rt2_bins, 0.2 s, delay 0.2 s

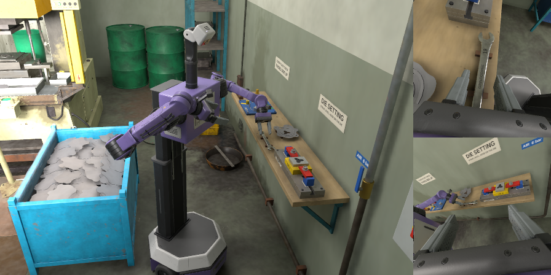R 357 -240 415, 36 82 -44, 80 -51 -31, 94. L 332 378 54, 46 -54 -71, -76 -65 0, 46. Base. Camera 1019 -1416 1018, -46 75 -47, 85 53 1

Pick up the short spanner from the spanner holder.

0 128 128 128 128 128 128 0 136 119 120 128 128 127 129 128 128 128
